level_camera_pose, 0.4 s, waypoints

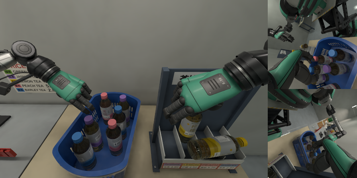R 127 235 211, -10 93 36, -96 0 -26, 45, tips 15 17 124, 24 77 125, 7 77 125, -10 40 66, -22 40 59. L -182 299 314, 22 93 31, -81 0 58, 46, tips 15 -16 124, 24 -77 125, 6 -77 125, -10 -41 66, -21 -39 59. Base. Head 0 28. Camera 590, 0 58 82, 100 0 0
R532559303490593536404500474045t500500500i500500500m500500500r500500500l500500500 L454575328522593531419500558046t500500500i500500500m500500500r500500500l500500500 B500500500 E500500

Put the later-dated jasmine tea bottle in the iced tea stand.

L454583329524592532422499562046r500499499l501500499
